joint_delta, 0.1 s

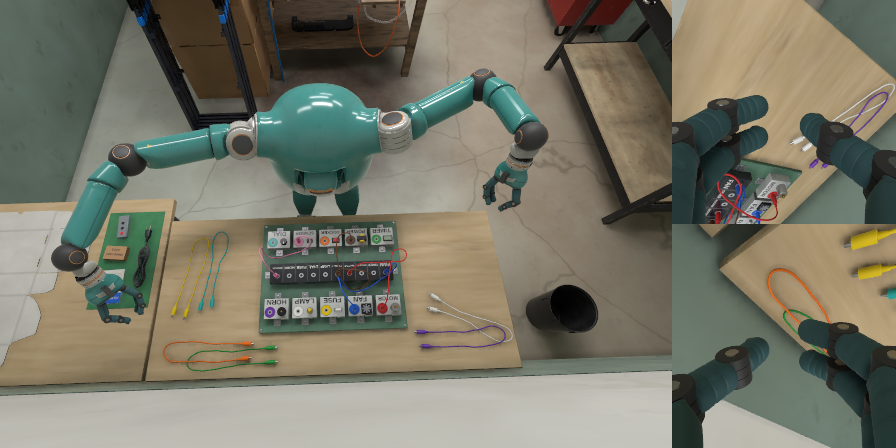R joints 59 98 -41 68 125 -63 -165, 559 -565 991, 51 28 -81, -77 57 -29, 19, tips 0 -19 145, 12 17 147, -12 18 147. L joints 125 147 -88 119 106 -89 -149, 277 541 1064, 34 -1 -94, 82 51 28, 21, tips 0 19 146, 12 -18 147, -12 -18 147. Torso joints 433. Base. Camera 689 35 1951, -38 1 -93, 4 100 -1

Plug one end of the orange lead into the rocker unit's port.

R498502500502502502500499t500500500i500501500m500500500 L500501500500500500499501t500500500i500500500m500500501 B514474500
